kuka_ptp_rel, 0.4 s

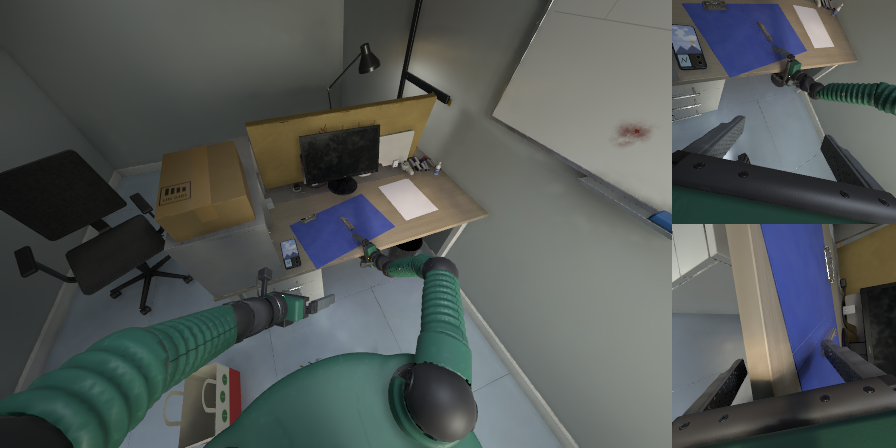R joints 46 100 28 66 117 32 -92, 679 -355 724, 87 16 -47, 46 8 88, 110. L joints -20 6 1 146 101 28 76, 366 -53 1051, 29 -61 -73, -58 -72 38, 110. Torso joints 696. Base. Head -20 50. Camera 106 -29 1678, 60 -22 -77, -34 -94 0

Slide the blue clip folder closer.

R: PTP_REL {A1 -0.95, A2 2.03, A3 -0.10, A4 -3.17, A5 -1.54, A6 -0.14, A7 1.84}
